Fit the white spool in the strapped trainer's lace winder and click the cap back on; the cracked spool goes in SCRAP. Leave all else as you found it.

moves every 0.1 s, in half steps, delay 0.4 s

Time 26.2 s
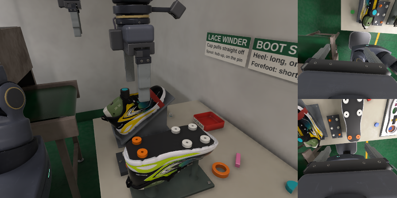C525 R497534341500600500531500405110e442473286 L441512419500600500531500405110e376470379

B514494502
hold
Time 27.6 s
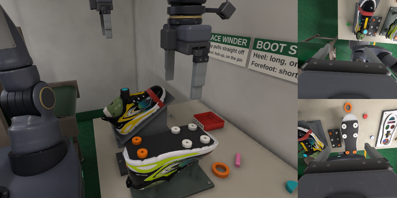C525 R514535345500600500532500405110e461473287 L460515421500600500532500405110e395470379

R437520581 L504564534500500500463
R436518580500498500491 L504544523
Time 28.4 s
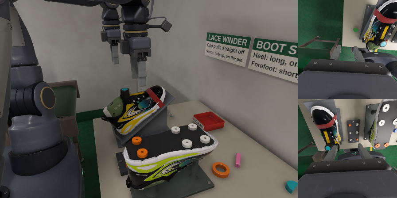C525 R487543380500600499533499406061e456477307 L462541436500600500533500406040e396473394

R481504520
R493500504
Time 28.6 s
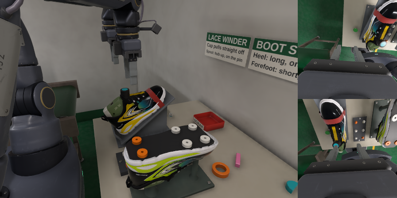C525 R481545389500600500533500406055e454479314 L462541435500600500533500406040e396473394

hold
hold
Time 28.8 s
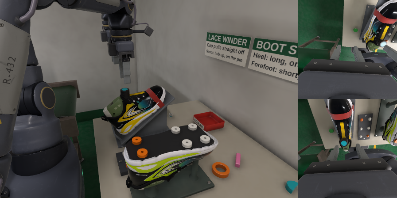C525 R476547395500600500533499406055e452483320 L462541435500600500533500406040e396473394

hold
hold
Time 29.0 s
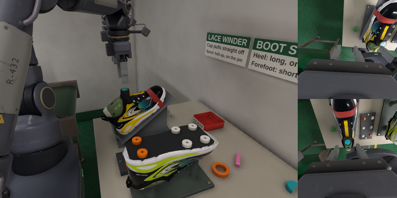C525 R474548397500600500533500406055e452484322 L462541435500600500533500406040e396473394

R498498496 L497498497
R500498494
L498496496
hold
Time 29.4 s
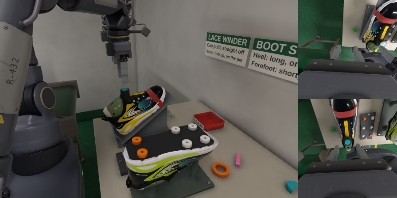C525 R474548397500600500533500406055e452484322 L462541435500600500533500406040e396473394

L498498496
hold
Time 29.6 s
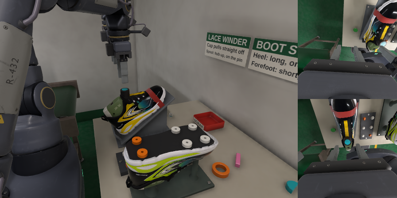C525 R474548397500600500533500406055e452484322 L461541435500600500533500406040e396473394

R499508499500500500494
R499528499
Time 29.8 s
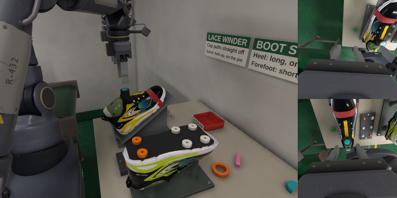C525 R474548397500600500533500406055e452484322 L461541435500600500533500406040e396473394

R501540499500500500491
R501540499
R500536497
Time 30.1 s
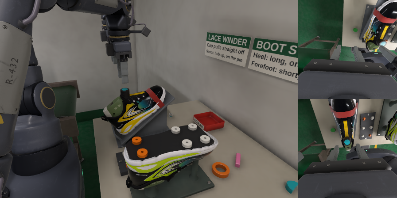C525 R475548397500600500533500406055e452484322 L461541435500600500533500406040e396473393

R499530499
R499520499
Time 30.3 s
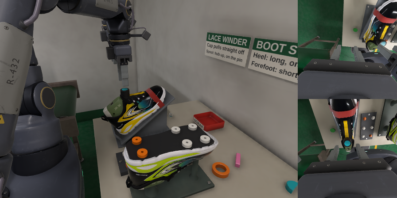C525 R475552397500600500533500406052e452484322 L461541435500600500533500406040e396473393

hold
hold
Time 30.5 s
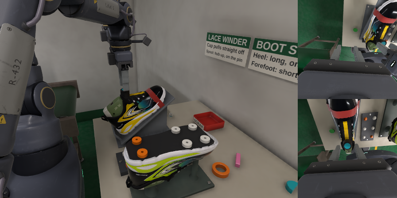C525 R475556397500600500533500406046e452484323 L461541435500600500533500406040e396473393

R498498496500500500460
R498500496500500500460
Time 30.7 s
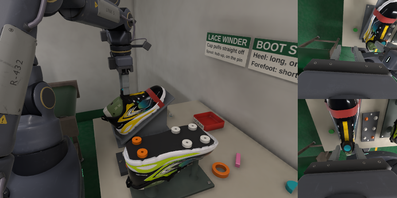C525 R475559397500600500533500406046e452485324 L461541435500600500533500406040e396473393

R499498499500500500460
R499498499
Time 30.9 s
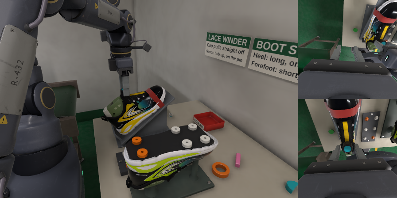C525 R475560397500600500533500406046e452485324 L461541435500600500533500406040e396473393

hold
R498498496501500499464
R499498499
hold
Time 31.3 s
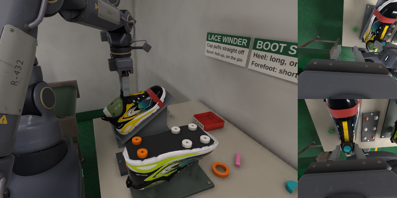C525 R475560397500600500533500406046e452485324 L461541435500600500533500406040e395473393

hold
hold
